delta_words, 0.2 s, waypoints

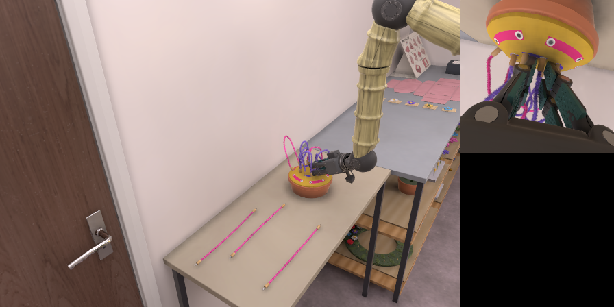R 285 733 1187, -50 52 69, -81 0 -59, 16. Base. Camera 847, -4 48 88, 100 8 0

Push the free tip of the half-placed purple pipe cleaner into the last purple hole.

R right 9 up 7 near 11 tipaway 0 open 6 B500500500
